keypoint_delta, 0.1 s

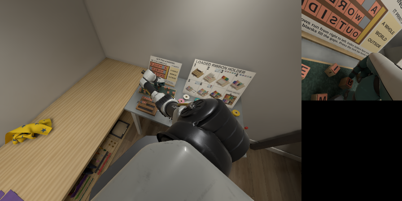R 74 700 631, 9 99 -10, 74 0 67, 14, tips 15 27 124, 15 67 126, 7 43 74, -10 40 66, -21 39 60. Base. Head -44 55. Camera 737, 0 82 57, 100 0 0

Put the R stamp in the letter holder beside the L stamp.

R500500500503500503497500497t500502500i500497500m499500500r500500500l500500500 B500500500 E501500
